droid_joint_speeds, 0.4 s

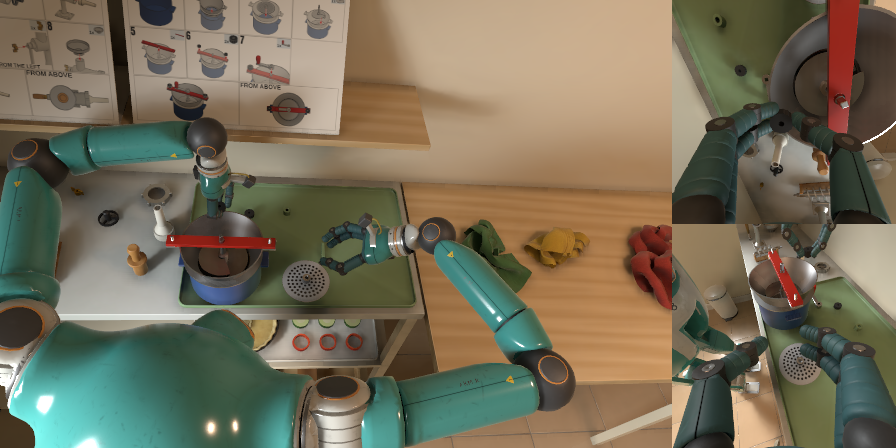R joints 59 89 -46 115 -37 54 -154, 395 -170 212, 1 83 -56, 100 -2 -1, 35, tips 0 -27 145, 12 25 147, -12 26 146. L joints 96 49 -62 103 -89 98 -104, 462 90 189, 11 0 -99, -99 -3 -11, 15, tips 0 16 145, 12 -14 146, -12 -19 147. Torso joints 475. Base. Camera -162 -180 1033, 61 1 -79, 18 -98 13

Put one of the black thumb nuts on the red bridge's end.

[0.00, 0.00, 0.00, 0.00, 0.00, 0.00, 0.00, 0.72, 0.000, 0.000, 0.000, 0.000, 0.000, 0.000, 0.000, 0.000, 0.000, 0.20, -0.57, -0.03, -0.33, 0.16, 0.09, 0.27, 1.00, 0.000, 0.000, 0.000, 0.000, 0.000, 0.000, 0.000, 0.000, 0.000, 0.000, 0.000, 0.000, 0.000]
